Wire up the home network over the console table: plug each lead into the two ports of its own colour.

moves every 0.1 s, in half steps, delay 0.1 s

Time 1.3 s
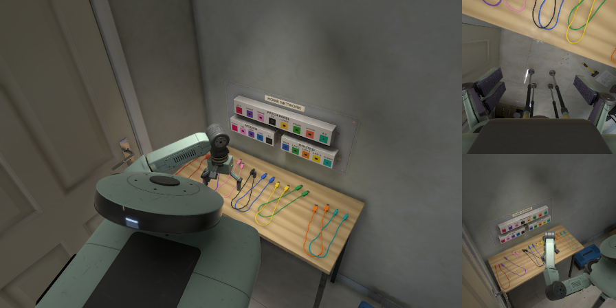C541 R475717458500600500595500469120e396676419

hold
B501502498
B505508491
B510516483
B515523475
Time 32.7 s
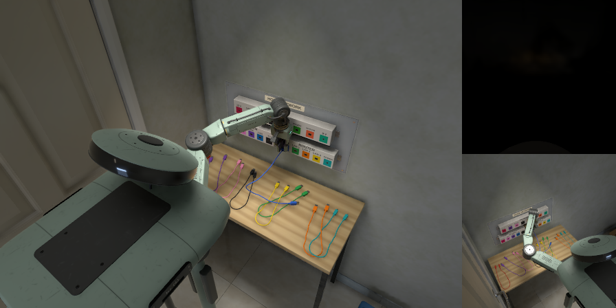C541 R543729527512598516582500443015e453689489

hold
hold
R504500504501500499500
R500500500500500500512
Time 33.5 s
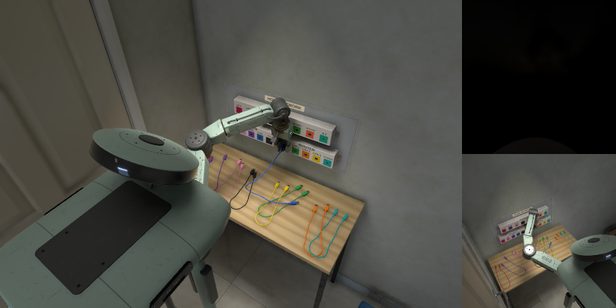C541 R544729527512598516582499443026e452689489

R496494498
R493486493
R491476487499500501500
R485466481e488478492
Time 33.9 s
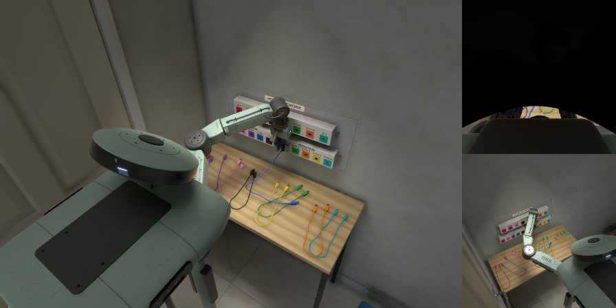C541 R542726526512598516582499443027e451688489

R482460471e478474490
R480460459e475474490
R480470442
R484480431500504500500
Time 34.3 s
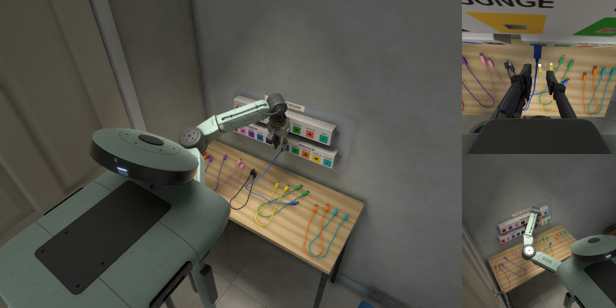C541 R538719519512598516582499443027e447683487

R495494416501510501500
R511508407500518503500e497494497
R532518404503532506500e520496501
R545528409504542507500e537502505
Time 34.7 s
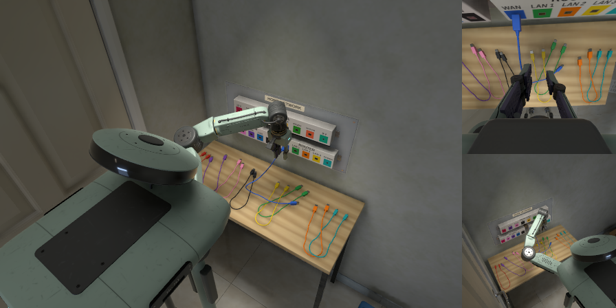C541 R540719498512598516574502432027e445681486

R547546420504550507500e543518509
R542566439501554507500e536534513
R528586462495554507500e522554518
R515602478491554505500e506566519
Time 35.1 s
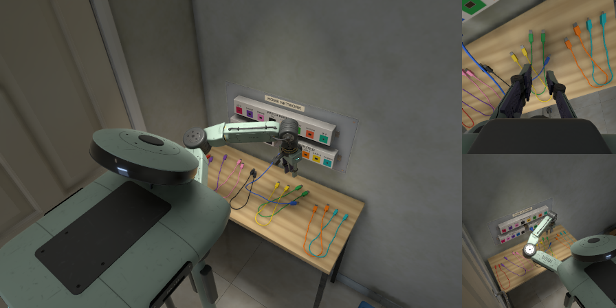C541 R548730485513598514547507412027e451685488

R505602490489550502500
R500588497492540500500
R499566499494530500500
R500538500497518500500
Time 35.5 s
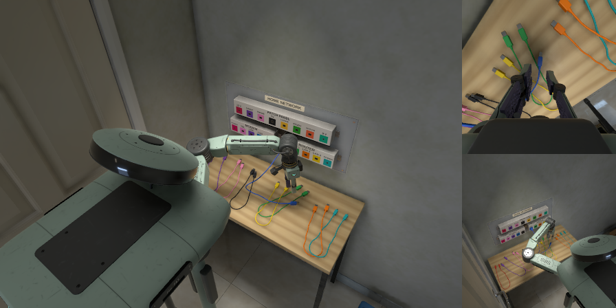C541 R549752483514599502512501401027e451702492

R500516500
R500506500
R500500500500500500500
hold
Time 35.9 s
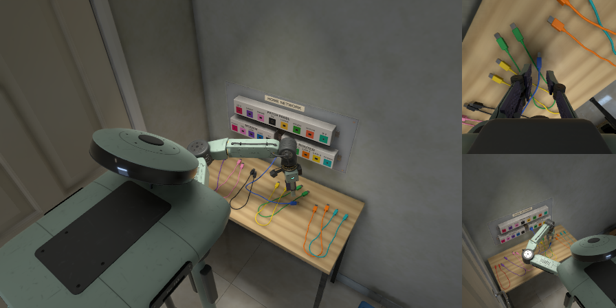C541 R549754483514599501509500400027e451704492

R500502500
R500516500
R500534500500500500496e496510501
R499552499e496516501
R497562500
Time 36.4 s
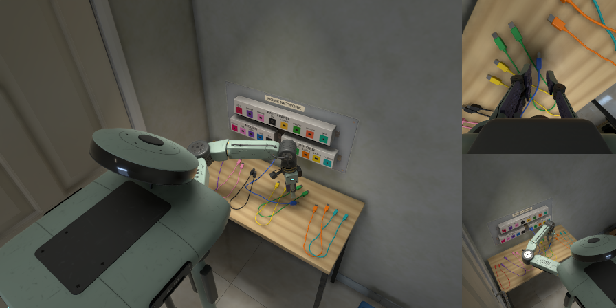C541 R549759483514599501509500400026e451706492

R497560500
R499546499
R499530499
R500520500
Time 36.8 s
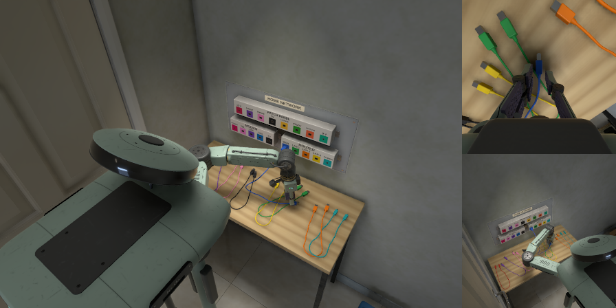C541 R549770482514599501509500400023e450712493

R500510500
hold
hold
R500500500500500500477
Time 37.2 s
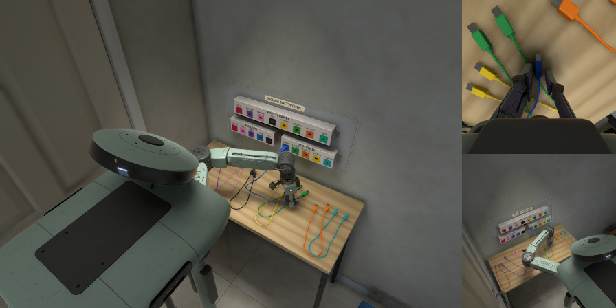C541 R549772482514599501509500400023e450713493

hold
hold
hold
hold
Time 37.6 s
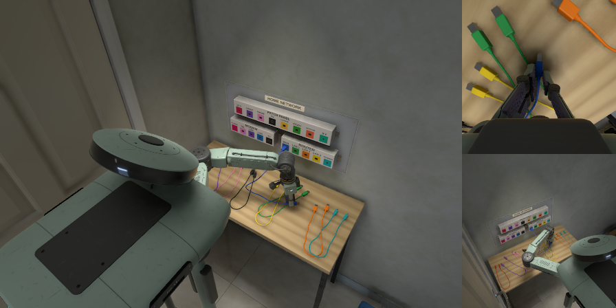C541 R549772482514599501509500400013e450713493

hold
hold
hold
hold
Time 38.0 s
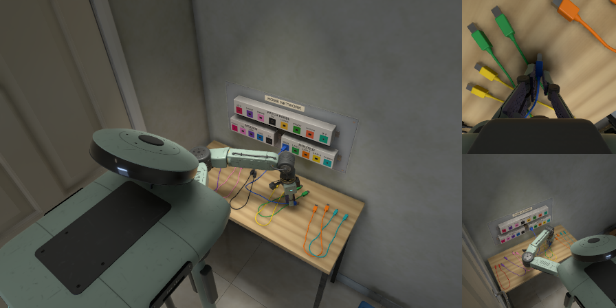C541 R549772482514599501509500400012e450713493

hold
R500492500
R500480500
R499462501499498499500
R497444503496494496500e486476499
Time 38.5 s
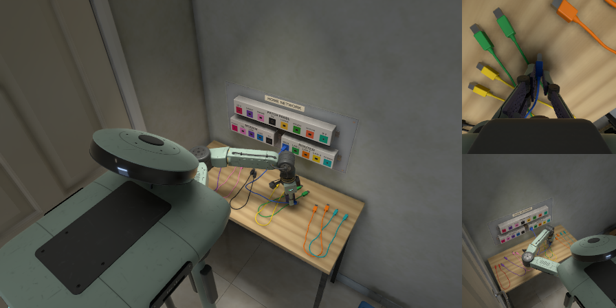C541 R549770482514599501509500400012e450712493

R494424505491488487500e468474497
R490406509486482478500
R484394515478476469500
R478384520469470463500e419518487
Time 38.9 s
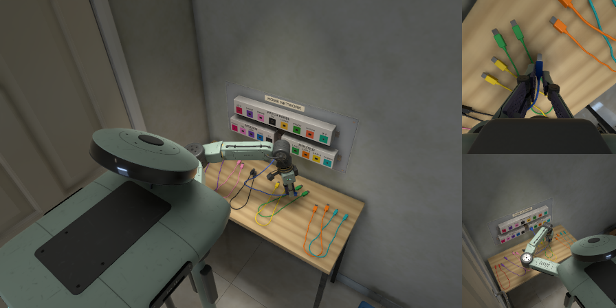C541 R547752484526596496519490402012e440708491

R472386523464466460500
R466394528461466460500e419542479
R453418540457470461500e422560473
R439440552454472461500e420576465
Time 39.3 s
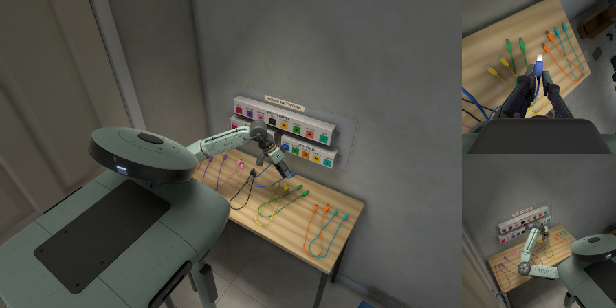C541 R540728489555581482534458416012e422717487

R423464564452474462500e426592456
R410484573450476465500e436602450
R407494576448480466500e456596451
R404498578445482466500e470586454
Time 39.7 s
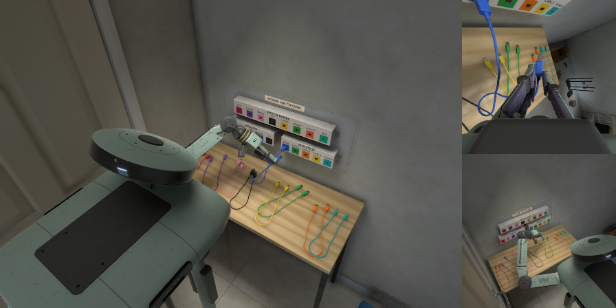C541 R525721501577558471532427440012e411731480

R405502577444486467500e484574461
R410510576445490469500e497560470
R427518571451494472500e509546484
R444528569457496476500e519534494
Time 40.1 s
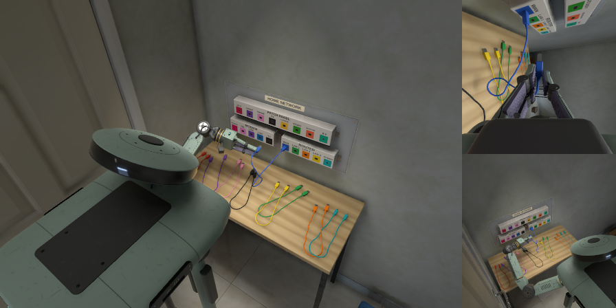C541 R502722520591518464513402483012e407750470

R477532561470498484500
R504532558481500490500
R528530558
R541526557497500500500
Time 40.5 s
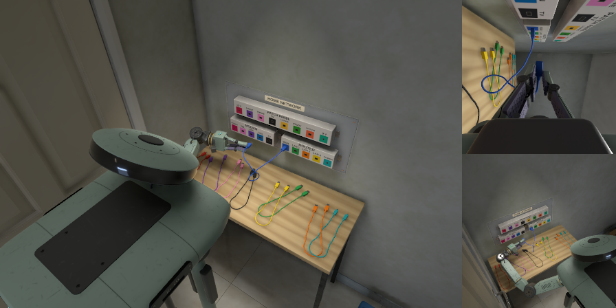C541 R498728533593500462501400503012e416751475

R541520552
R535516542e540472529
R527512530e527476521
R517506519
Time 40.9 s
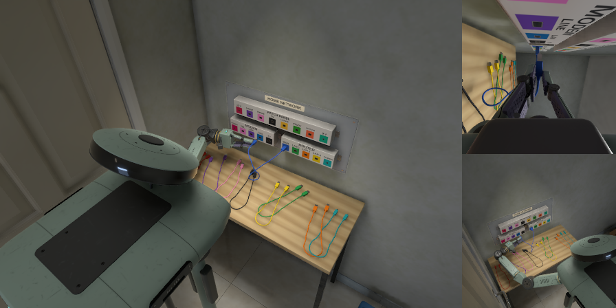C541 R506732544593500462501400504012e425746481

R508502509
hold
hold
hold
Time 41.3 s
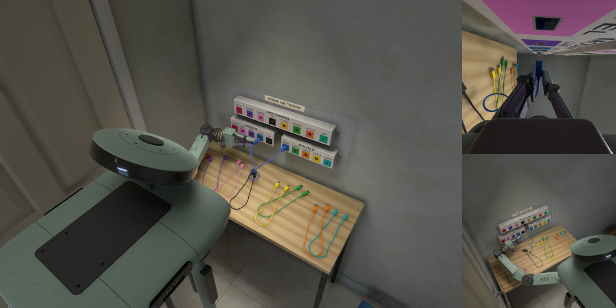C541 R507733545593500463502400504012e426745482

R504500507
R511500515
R512500516
R511500512
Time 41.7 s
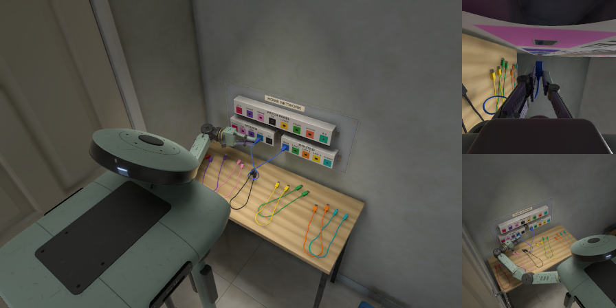C541 R509733547593500462502400504012e428743483

R511500512
R509500510
R509500510501494499500
hold
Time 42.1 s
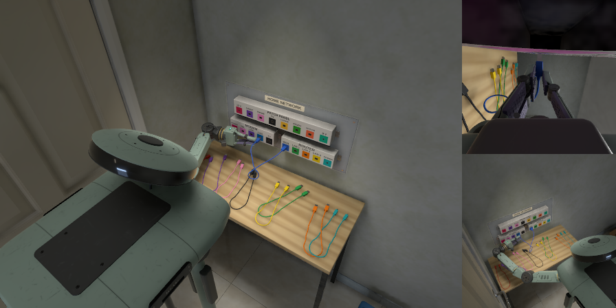C541 R508733547592501460502400503012e431742485

hold
R504500502
R499500496
R495500491
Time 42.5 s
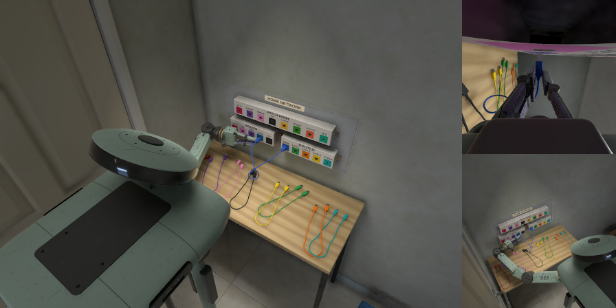C541 R509733547593501462502400503012e429743483

R492500488
hold
hold
hold
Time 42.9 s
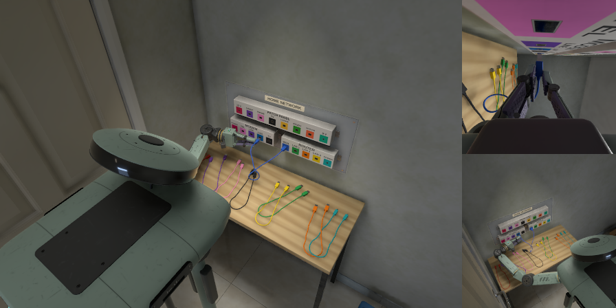C541 R508733546593500463502400503012e427745482

hold
R500498506499500501500
R501498510
R504498513
R508500512
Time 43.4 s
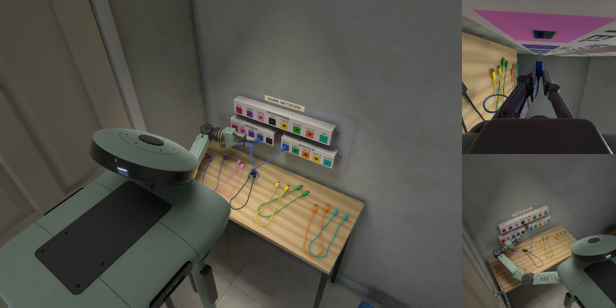C541 R508733547593501463502400504012e428743483

R507500507
hold
hold
hold
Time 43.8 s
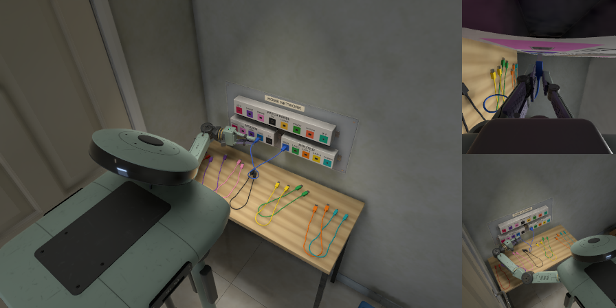C541 R508733548592501462502400504012e430742484

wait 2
R505502503
R504502504
R504500504
R504498504
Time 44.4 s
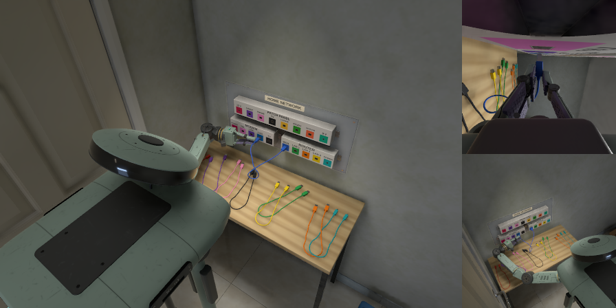C541 R508733548592500462502400504012e430743484

hold
R505498503
R506500500
hold
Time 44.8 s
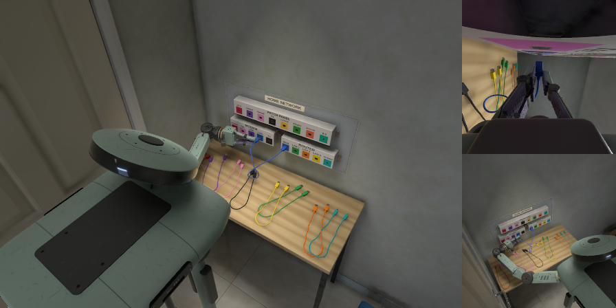C541 R508733548592501462503400504012e429742484

hold
R500500503
hold
R501498504
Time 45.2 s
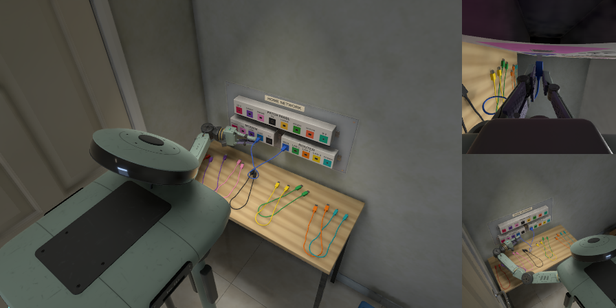C541 R509733548593501463502400504012e430743484

R503498506
R504500504500498500500
R504500504501496499500
R503500506
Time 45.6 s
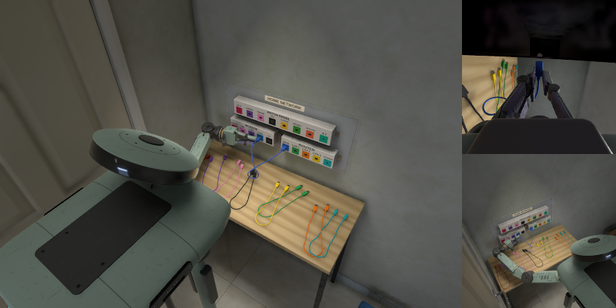C541 R509733549593501463502400504012e430743484

R503498506500498500500
R504498507
R505500509
R505500509
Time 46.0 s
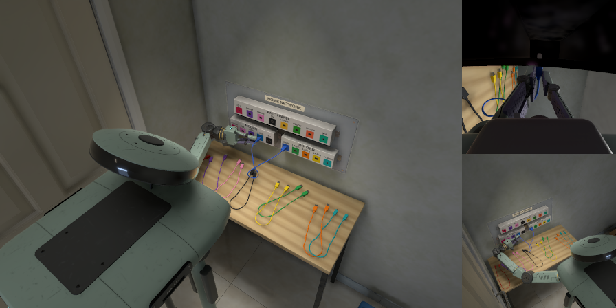C541 R510733549593501463503400504012e431742485

R504500507
R504500507
R504500507500496500500
R507500510
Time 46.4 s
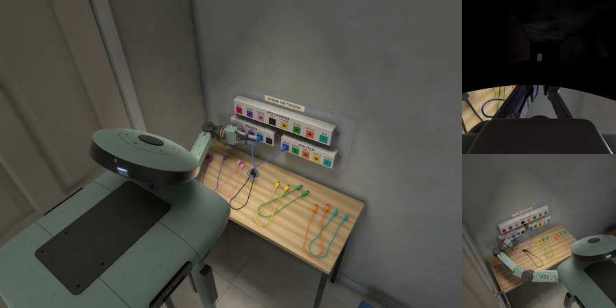C541 R510733550593501463502400503012e432741485

hold
R508502512
R508502512500498500500
R509502513
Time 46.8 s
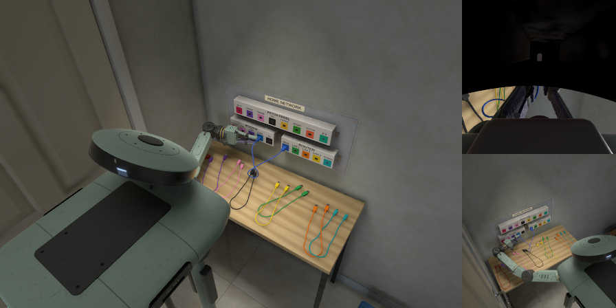C541 R510733550593501463502400503012e433740486

R511502512500498500500
hold
R509502510499498499500
R501502501500500500500
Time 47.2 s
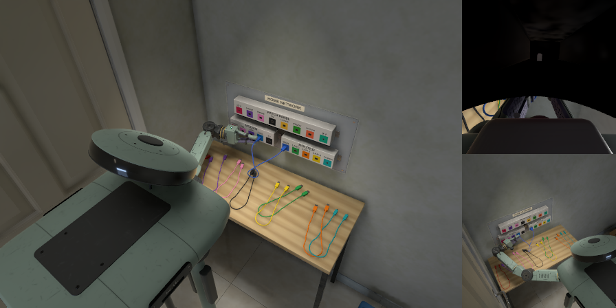C541 R510733550592501461502400503012e434739486

hold
hold
hold
hold
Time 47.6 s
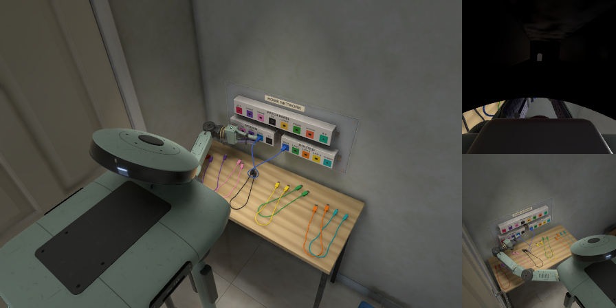C541 R510733550592501461502400503012e434740486

R503502500
R501502499500500500515
hold
hold
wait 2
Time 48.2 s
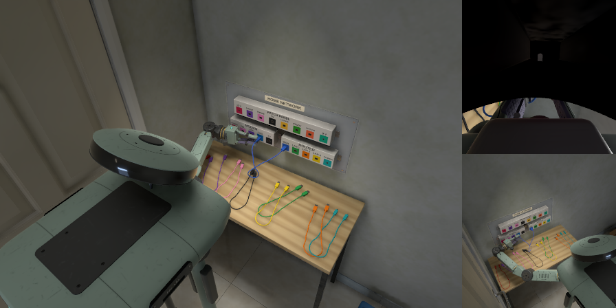C541 R510733550592501461502400503027e434740486

hold
R497500500
R492500500
R483500499
R470500497
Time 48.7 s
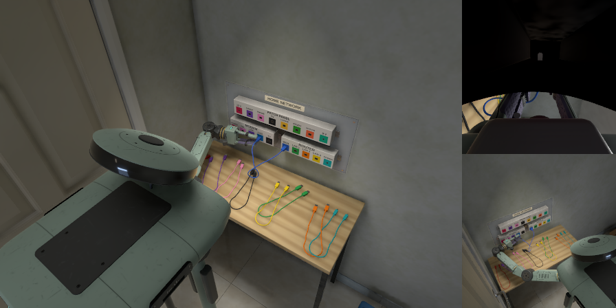C541 R509733550592501461502400503027e433740486

R458498495500500503500
R453492486504500510500
R453482475508500517500
R465466458513500529500e432480481
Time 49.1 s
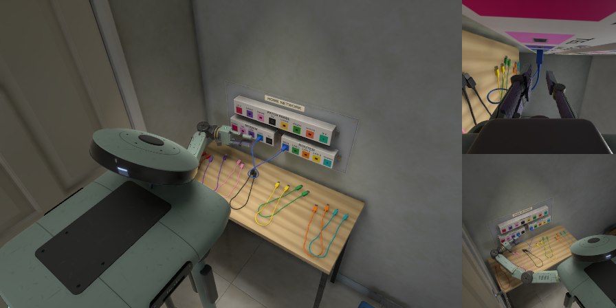C541 R500732548592506461507400501027e424741483

R480458445516500539500e427462482
R501456435520502544500e437452484
R521462430522500545500e451446490
R549472426522500542500e470446497
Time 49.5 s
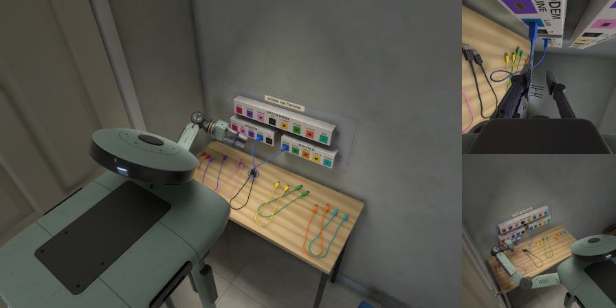C541 R498723536586537464535407488027e411731479

R569484424521500535500e487448504
R589494425520500531500
R599500425520500528500
R605502425521500527500e534442523
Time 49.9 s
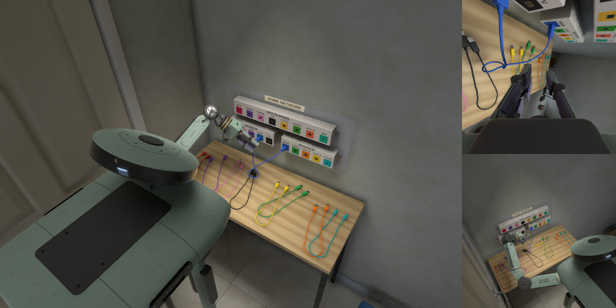C541 R514720519572563473558423475027e411721481

R606502424521500527500e548430527
R603506423520500525500e558422526
R603512426520500525500
R599524430521500527500
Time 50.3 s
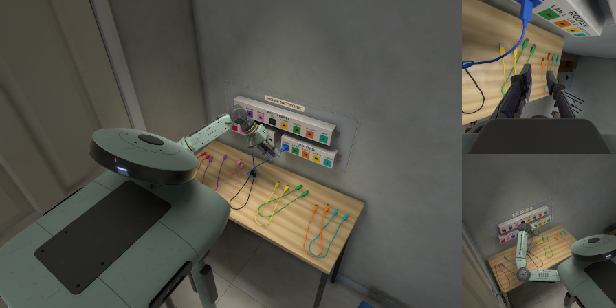C541 R536722503558580484572441464027e424705487

R593538433521500529500
R590554433522500531500e615434512
R587566435524500532500e626436503
R587570435522500531500e638450495
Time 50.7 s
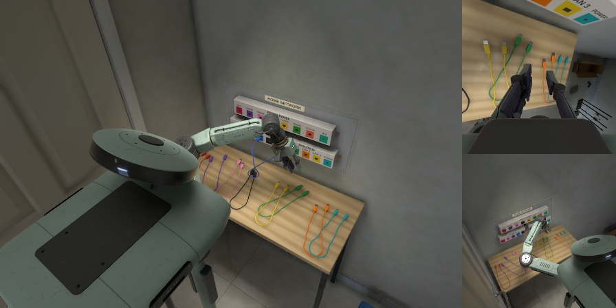C541 R554730490541591496582462457027e441694490

R587570438520500528500e642468485
R585566442517502522500
R582562445515502519500
R572554460512500516500
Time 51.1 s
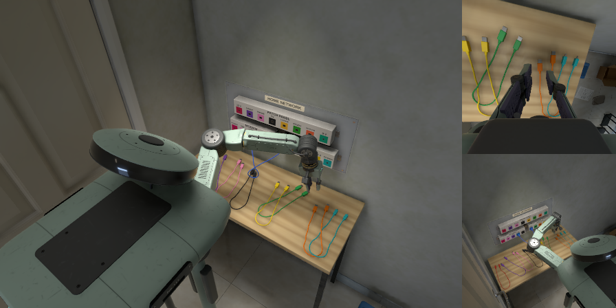C541 R575746475519598512587489452027e479687485

R559542476509500513500
R540524494507500507500
R523512501
R510504505501500501500
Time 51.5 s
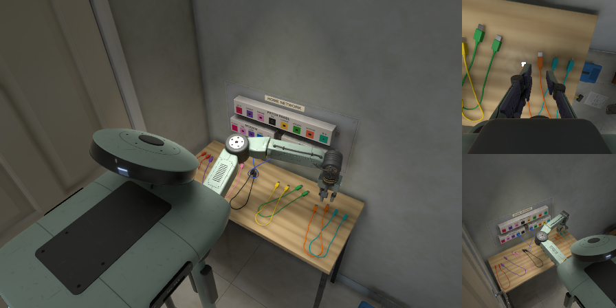C541 R586754471510598518588500452027e493690481

Re504494496
hold
hold
R499514501
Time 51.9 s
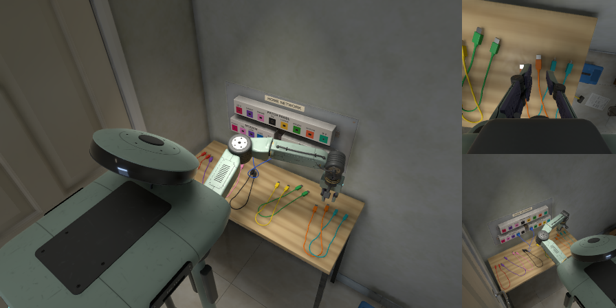C541 R587754471509598518588501452027e493689480

R499528501
R499544501
R499554501501500499500
R499554501e500522506
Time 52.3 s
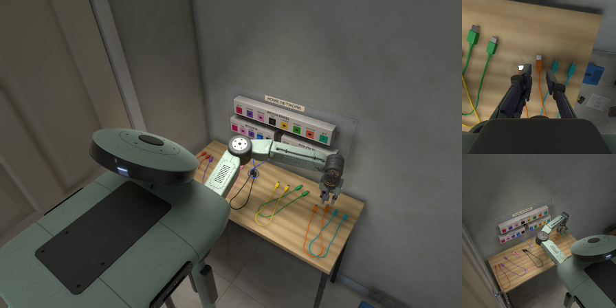C541 R587761471509598518588501452027e493694481

R500546500e500514503
R499538499
R500532500
R500522500
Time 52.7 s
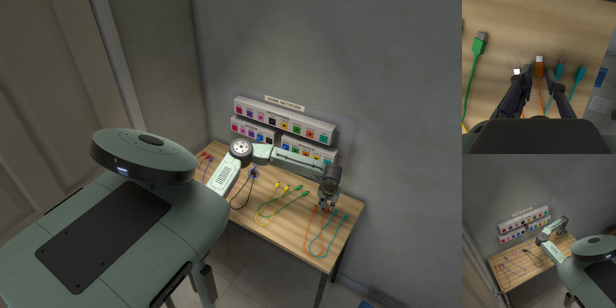C541 R587771471510598519588501452027e494698482

R500514500
R500506500
hold
R500500500
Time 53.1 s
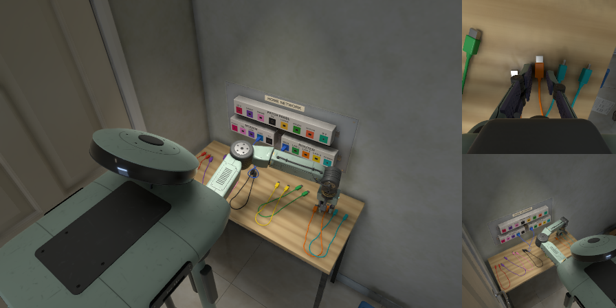C541 R587774471510598519588501452027e494699482

R500500500500500500473
hold
hold
hold
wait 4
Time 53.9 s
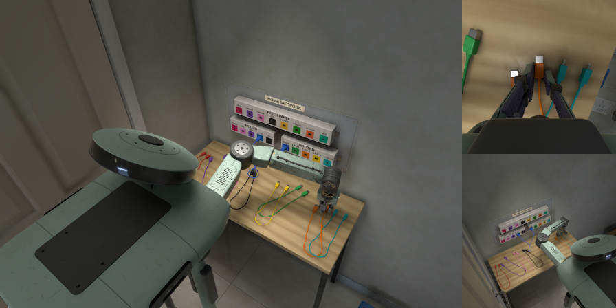C541 R587774471510598519588501452016e494699482

hold
hold
hold
hold
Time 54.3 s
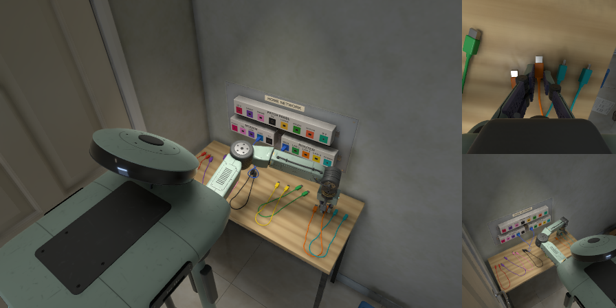C541 R587774471510598519588501452015e494699482

hold
hold
R500492500
R500480500
R497462497
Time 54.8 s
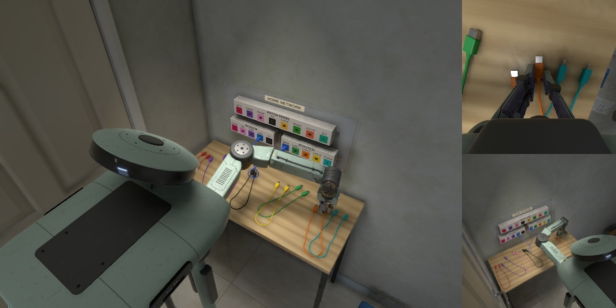C541 R587773471510598519588500452015e494698482

R497446494500502500500e492468497
R496428487499508499500e489460497
R495412480497516500500e486460496
R499404472497532500500e483462496
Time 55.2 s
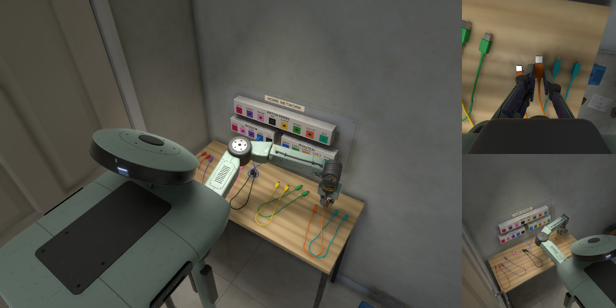C541 R586759469512598518586499448015e491690481

R505396463496548496500e482464498
R512390462496562493500e485470498
R519386464499574490500e490476495
R523382463502580487500e495480494
